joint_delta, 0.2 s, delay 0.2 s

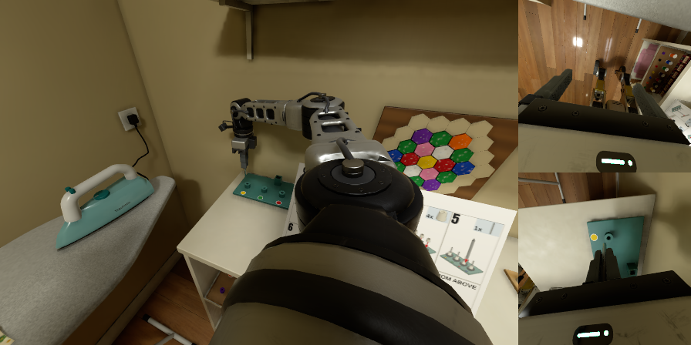R joints 78 80 -88 61 -87 81 -29, 382 -625 135, 0 1 -100, 17 -99 -1, 7. L joints 134 42 -116 122 120 -80 69, 340 150 309, 0 0 -100, 0 -100 0, 110. Torso joints 469. Base. Head -66 35. Camera 76 -80 539, 33 -74 -58, -91 -41 0

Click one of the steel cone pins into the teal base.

R454477489458525445476493 B500500500 E501500
